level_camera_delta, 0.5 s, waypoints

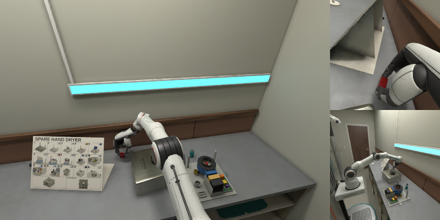R -291 700 689, -9 97 -23, -98 -4 22, 13, tips 22 43 176, 21 91 178, 9 63 90, -14 59 80, -31 59 73. Base. Camera 776, 0 47 88, 100 0 0

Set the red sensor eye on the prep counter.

R509442457504533494487t501510498i501490497m500501500r500501499l501499500 B500500500
